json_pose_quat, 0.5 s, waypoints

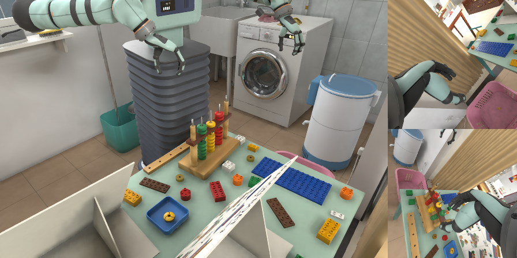R 402 -251 1038, 0 0 -100, 71 71 0, 42, tips 12 12 105, 20 66 105, 5 67 105. L 501 197 1030, 0 1 -100, -100 1 0, 46, tips 13 -10 104, 20 -68 105, 5 -69 105. Base. Camera 1040 -642 1320, -67 50 -55, 61 79 -3
{"right": {"position": [0.402, -0.251, 1.038], "rotation": [0.000, 0.384, 0.923, 0.002], "gripper": 0.042, "thumb": [0.012, 0.012, 0.105], "index": [0.020, 0.066, 0.105], "middle": [0.005, 0.067, 0.105]}, "left": {"position": [0.501, 0.197, 1.030], "rotation": [0.002, -0.705, 0.709, 0.002], "gripper": 0.046, "thumb": [0.013, -0.010, 0.104], "index": [0.020, -0.068, 0.105], "middle": [0.005, -0.069, 0.105]}, "base": [0.000, 0.000, 0.000]}

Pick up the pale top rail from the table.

{"right": {"position": [0.400, -0.252, 1.038], "rotation": [0.001, 0.383, 0.924, 0.002], "gripper": 0.043, "thumb": [0.013, 0.012, 0.105], "index": [0.020, 0.067, 0.105]}, "left": {"position": [0.499, 0.196, 1.031], "rotation": [0.003, -0.705, 0.709, 0.002], "middle": [0.005, -0.068, 0.105]}, "base": [0.002, -0.120, -0.266]}
